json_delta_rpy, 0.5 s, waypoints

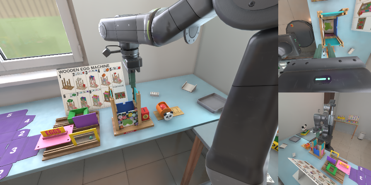R 503 138 1035, 0 -1 -100, 100 -1 0, 19. Base. Camera 21 242 1303, 81 -22 -54, -29 -96 -3

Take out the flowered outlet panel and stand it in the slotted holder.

{"arm": {"position": {"x": -6.6, "y": 36.8, "z": -83.4}, "rotation": {"roll": 0.3, "pitch": 0.2, "yaw": 0.0}}, "base": {"forward": -0.2, "left": 0.2, "turn_left": 0.0}}
